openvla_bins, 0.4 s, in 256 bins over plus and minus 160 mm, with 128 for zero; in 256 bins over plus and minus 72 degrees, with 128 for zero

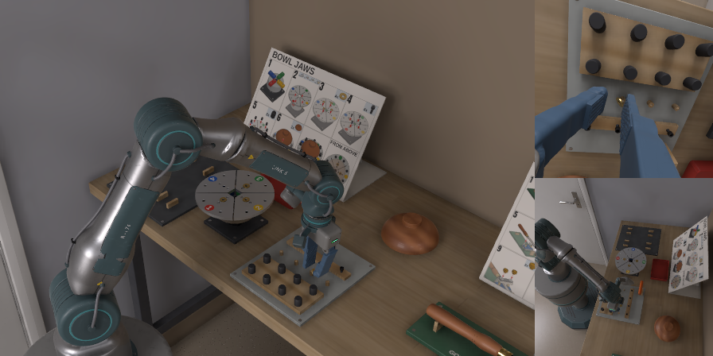R 101 198 1697, -6 75 66, -63 -54 56, 24. Base. Camera 1202, -1 -81 -59

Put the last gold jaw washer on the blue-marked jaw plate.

128 129 128 128 70 88 68 128 128 128
